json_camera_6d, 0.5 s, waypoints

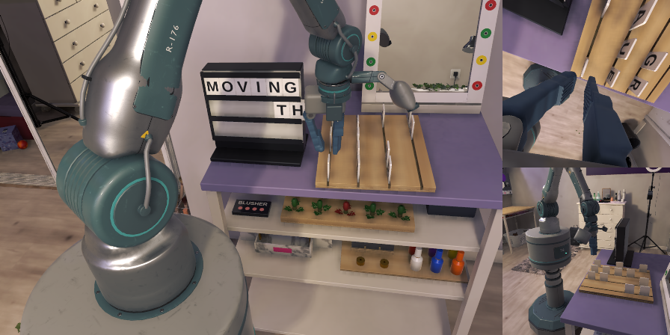R 185 -48 937, 11 76 65, 99 0 -17, 18. Camera 638, -11 -80 -58
{"arm": {"position": [0.185, -0.048, 0.937], "rotation": [0.125, -0.654, 0.746, 0.986, 0.000, -0.166], "gripper": 0.018}}

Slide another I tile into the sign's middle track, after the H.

{"arm": {"position": [0.185, -0.022, 0.947], "rotation": [0.185, -0.652, 0.735, 0.975, 0.030, -0.218], "gripper": 0.018}}
